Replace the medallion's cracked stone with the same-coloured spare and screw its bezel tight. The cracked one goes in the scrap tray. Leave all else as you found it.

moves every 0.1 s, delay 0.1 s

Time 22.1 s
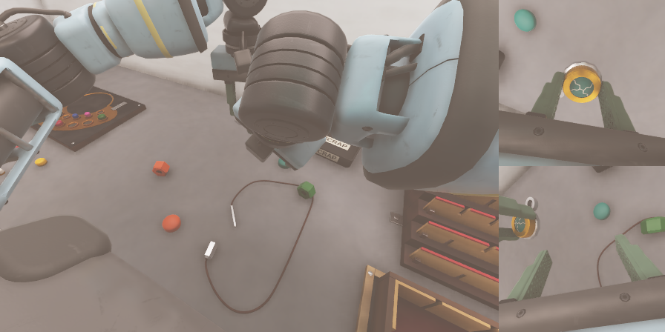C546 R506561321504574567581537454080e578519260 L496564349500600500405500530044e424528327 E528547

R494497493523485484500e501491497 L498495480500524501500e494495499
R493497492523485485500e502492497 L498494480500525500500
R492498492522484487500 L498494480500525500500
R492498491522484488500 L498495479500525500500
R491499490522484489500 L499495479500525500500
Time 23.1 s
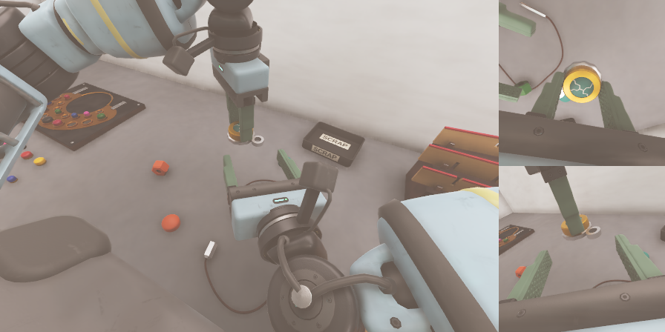C546 R498559311473509596596506526080e581517258 L494559328500600500464500593044e420526327 E528547

R496500496506494499500 L499497483500517501500
R499500499503497499500 L499497486499514500500
L499498489499511500500
L499499491500509500500
L500499494500506500500
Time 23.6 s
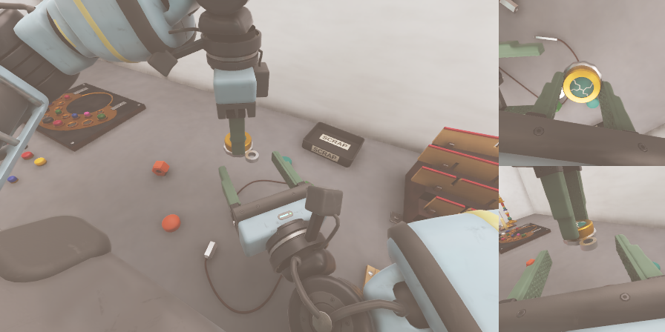C546 R497560309462500593593500538080e584519257 L493557319500600500493500600044e420526327 E528547

L500499497500503500500
hold
hold
hold
R497501502
R494503505
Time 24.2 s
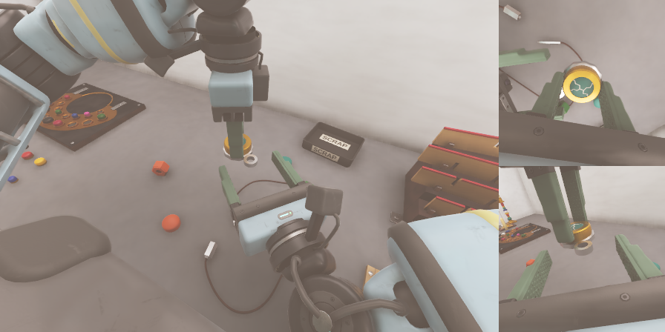C546 R497560309463500593593500537080e584519257 L493557317500600500499500600044e421526327 E528547

R492504511
R491503515
R491501517
R493500517
R494500514
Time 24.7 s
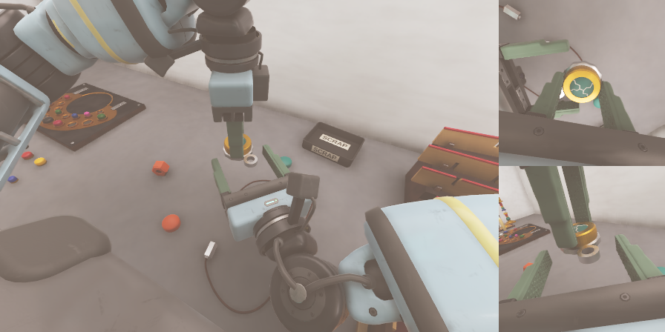C546 R492561316463500593593500537080e579521260 L493557317500600500499500600044e421526327 E528547

R496500510
R498500505
hold
R500500500
hold
R500500500500500500460
